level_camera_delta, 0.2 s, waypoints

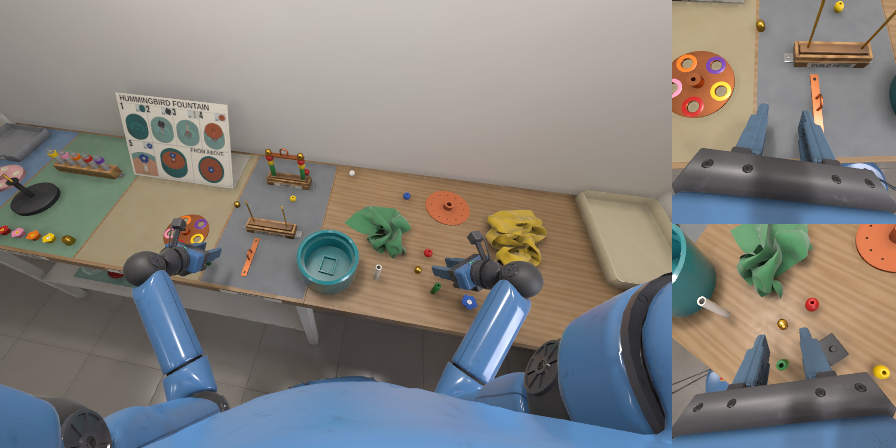R 299 715 342, -35 79 50, 85 4 52, 40. L -365 716 396, 17 76 62, 94 7 -34, 40. Base. Camera 830, 0 83 56, 100 0 0

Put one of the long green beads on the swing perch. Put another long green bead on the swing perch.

R510500470507484502500 L470500490509490493500
